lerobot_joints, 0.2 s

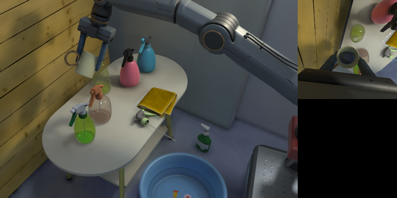R joints 10 63 31 19 79 -103, 1021 -60 576, 19 29 -94, -98 2 -19, 73. Torso joints 188. Camera 494 827 1337, 21 -70 -68, -94 -33 5
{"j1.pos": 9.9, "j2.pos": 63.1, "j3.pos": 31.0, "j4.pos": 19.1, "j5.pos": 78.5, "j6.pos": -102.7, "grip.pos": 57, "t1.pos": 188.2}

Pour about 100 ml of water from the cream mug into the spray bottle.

{"j1.pos": 10.2, "j2.pos": 63.4, "j3.pos": 30.2, "j4.pos": 19.9, "j5.pos": 79.1, "j6.pos": -102.9, "grip.pos": 49, "t1.pos": 188.2}
